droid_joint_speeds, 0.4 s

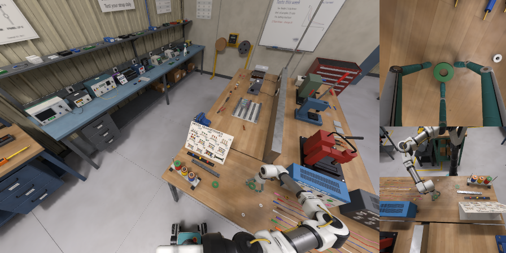R joints 59 82 -84 83 -91 64 41, 416 -547 12, 0 0 -100, -76 64 0, 69, tips 0 -41 199, 35 20 199, -35 21 200. Torso joints 491. Base. Camera 55 -14 1136, 68 -1 -73, -2 -100 -1

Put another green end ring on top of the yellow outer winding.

[0.00, 0.00, 0.00, 0.00, 0.00, 0.00, 0.00, 0.74, 0.000, 0.032, -0.002, -0.033, -0.020, -0.005, 0.036, -0.021, -0.005, 0.000, 0.000, 0.000, 0.000]
